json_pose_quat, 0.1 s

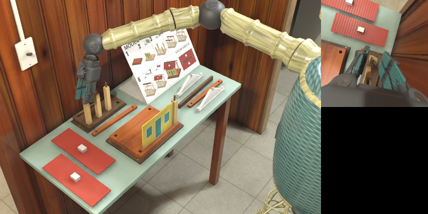R 982 -26 179, 10 35 -93, 96 -28 0, 36. Camera 168 1061 1302, 30 -68 -67, -92 -40 0
{"arm": {"position": [0.982, -0.026, 0.179], "rotation": [0.110, -0.786, -0.590, -0.149], "gripper": 0.036}}

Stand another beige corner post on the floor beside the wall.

{"arm": {"position": [0.982, -0.026, 0.149], "rotation": [0.110, -0.786, -0.590, -0.150]}}
